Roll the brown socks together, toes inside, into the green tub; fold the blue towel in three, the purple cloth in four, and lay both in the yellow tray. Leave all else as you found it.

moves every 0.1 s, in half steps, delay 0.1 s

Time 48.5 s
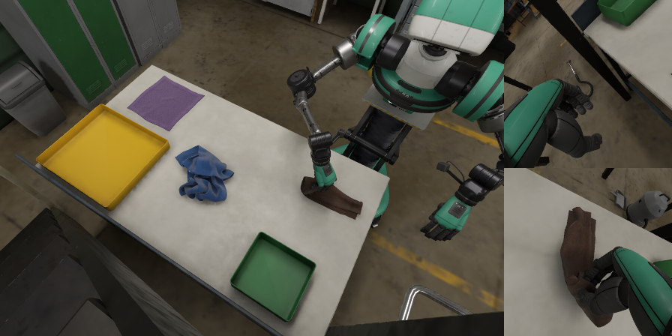C559 R566737378479595524562532428006t516538623i521559625m504559625r487555621l472557609e551702466 L646721329501600501562499578040t515481624i521425625m504426625r487425622l472423609e732713374

R534512475520456523500r500499500
R536526479517458520500t500512496l500499500
R535536481512466516500m500496499
R533542485506478510500
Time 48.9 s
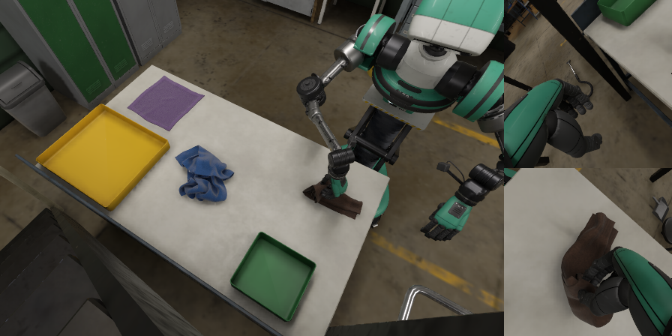C559 R572740373457586527573551455005t516538623i521559625m504559625r487555621l472557609e558697451 L646721329500600501562499578040t515481624i521425625m504426625r487425622l472423609e732713374

R526540489502490503500i499492497
R517528493r500499500l500499500
R507514496498498497500t500511496i499493497r500500501l500501500
R500502500498500497500t499502499i500500499m500503500r500507501l499507501
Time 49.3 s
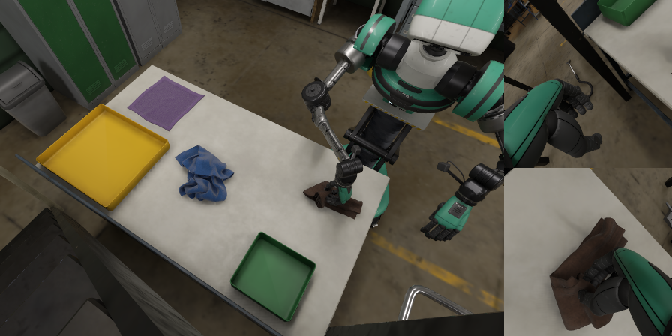C559 R577747371452584526575554461005t516538623i521559625m504558625r487554621l472556609e563699446 L646721329500600501562499578040t515481624i521425625m504426625r487425622l472423609e732713374

R497496502497500495500t499488501i500510500m500512500r500512500l499514501
R499494503496500493500t499482501i501514500m500515500r500515500l500516500
R501494502494500490500t499481501i500514500m500513500r500510499
R507492496491500480500t500489500i500508500m500506500r500510500l501508499
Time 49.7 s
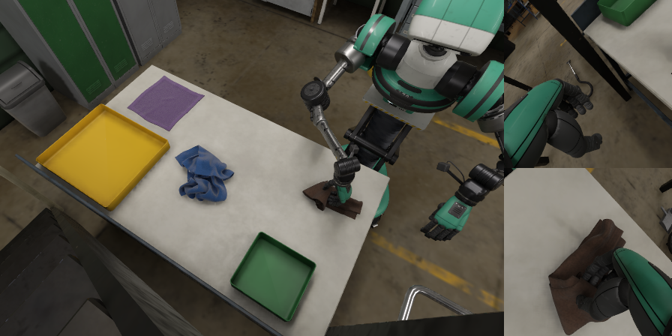C559 R577747371456587524577550460029t515526624i521570625m504570625r487567622l472570610e562700447 L646721329500600501562499578040t515481624i521425625m504426625r487425622l472423609e732713374

R512492493485502471500t500496500l501505499
R518492492479502461500i500500501
R517486493476502456500i500499500
R505470497475502454500i500499500e481520539
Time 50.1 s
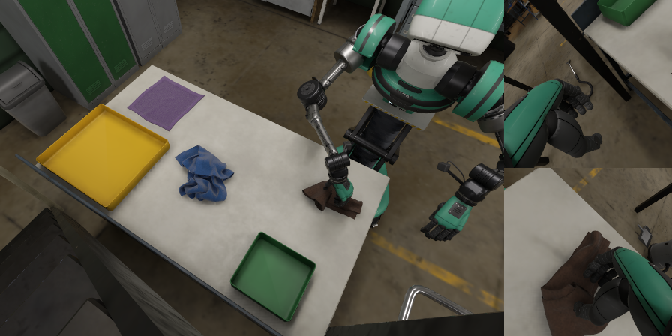C559 R580745369476596513585527455040t515519624i521575626m504574625r487575622l473577609e560703452 L646721329500600501562499578040t515481624i521425625m504426625r487425622l472423609e732713374

R491458505477508458500
R476458514477518465500
R464468521481528472500
R457480525482538478500
